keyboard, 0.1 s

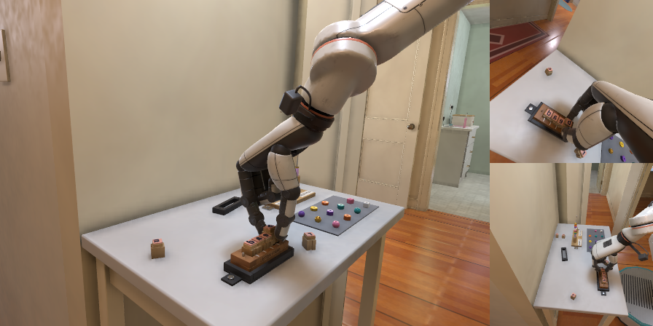R 53 221 519, 11 99 -8, -73 14 67, 7, tips 22 46 177, 23 85 178, 9 63 92, -15 60 82, -31 59 74. Camera 277, 1 21 98, 100 -3 0

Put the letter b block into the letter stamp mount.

> d1 f1 w1 i1 j1 x7
